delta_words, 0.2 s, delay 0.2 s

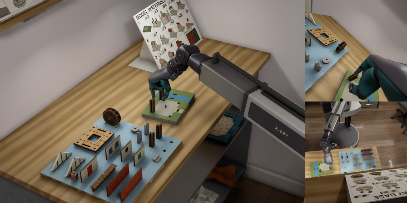R 8 986 1499, 0 100 -1, -89 0 45, 11, tips 15 27 122, 15 68 123, 7 37 86, -8 31 78, -18 32 70. Base. Camera 1954, -1 56 83, 100 2 0

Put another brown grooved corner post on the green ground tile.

R left 14 near 98 cw 2 open 1t500500500i500499500m500500500r500500500l500500500 B500500500
